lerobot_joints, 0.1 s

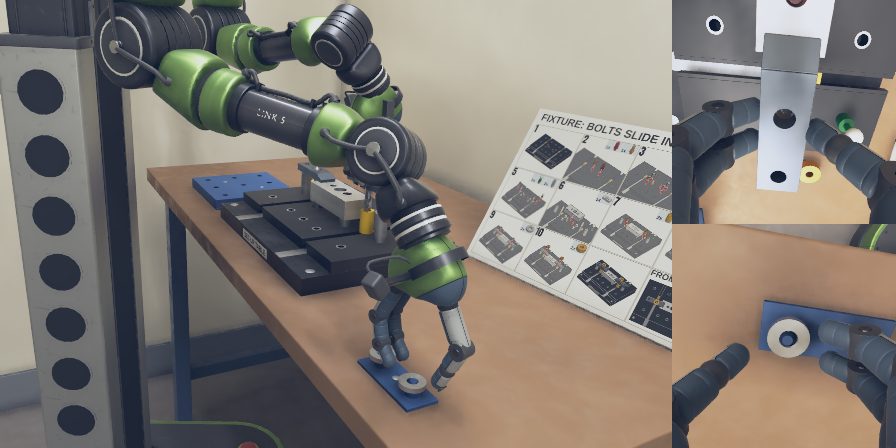R joints 30 -10 91 -18 -45 -151, 388 -428 47, 0 0 -100, -64 77 0, 46, tips 0 -32 145, 12 31 147, -12 31 147. L joints -50 -4 104 -39 -88 -107, 372 -21 154, 0 0 -100, 91 42 0, 26, tips 0 22 145, 12 -22 146, -12 -22 146. Torso joints 795. Base. Camera 250 -1009 413, 6 94 -33, 100 -5 5
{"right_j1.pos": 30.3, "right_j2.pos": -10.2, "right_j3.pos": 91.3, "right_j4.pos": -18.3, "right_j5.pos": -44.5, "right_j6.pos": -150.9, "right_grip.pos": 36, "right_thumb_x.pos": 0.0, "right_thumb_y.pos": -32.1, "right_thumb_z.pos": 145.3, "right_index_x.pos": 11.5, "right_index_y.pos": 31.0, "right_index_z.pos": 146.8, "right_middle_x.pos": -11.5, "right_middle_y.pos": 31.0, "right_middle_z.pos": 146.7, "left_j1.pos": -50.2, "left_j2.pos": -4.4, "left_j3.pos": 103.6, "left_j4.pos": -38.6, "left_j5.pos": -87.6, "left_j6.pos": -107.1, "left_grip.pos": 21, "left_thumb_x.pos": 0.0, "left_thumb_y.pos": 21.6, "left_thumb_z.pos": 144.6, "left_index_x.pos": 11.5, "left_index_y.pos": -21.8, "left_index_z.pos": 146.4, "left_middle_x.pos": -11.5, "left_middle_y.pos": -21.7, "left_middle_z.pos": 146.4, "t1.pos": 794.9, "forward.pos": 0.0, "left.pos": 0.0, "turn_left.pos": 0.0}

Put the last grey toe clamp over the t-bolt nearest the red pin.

{"right_j1.pos": 30.3, "right_j2.pos": -10.2, "right_j3.pos": 91.3, "right_j4.pos": -18.3, "right_j5.pos": -44.5, "right_j6.pos": -150.9, "right_grip.pos": 36, "right_thumb_x.pos": 0.0, "right_thumb_y.pos": -32.0, "right_thumb_z.pos": 145.3, "right_index_x.pos": 11.5, "right_index_y.pos": 31.0, "right_index_z.pos": 146.7, "right_middle_x.pos": -11.5, "right_middle_y.pos": 31.1, "right_middle_z.pos": 146.6, "left_j1.pos": -49.9, "left_j2.pos": -4.8, "left_j3.pos": 102.9, "left_j4.pos": -38.5, "left_j5.pos": -86.2, "left_j6.pos": -106.3, "left_grip.pos": 9, "left_thumb_x.pos": 0.0, "left_thumb_y.pos": 4.4, "left_thumb_z.pos": 138.5, "left_index_x.pos": 11.5, "left_index_y.pos": -6.6, "left_index_z.pos": 141.5, "left_middle_x.pos": -11.5, "left_middle_y.pos": -6.0, "left_middle_z.pos": 140.7, "t1.pos": 795.0, "forward.pos": -0.1, "left.pos": 0.0, "turn_left.pos": 0.0}
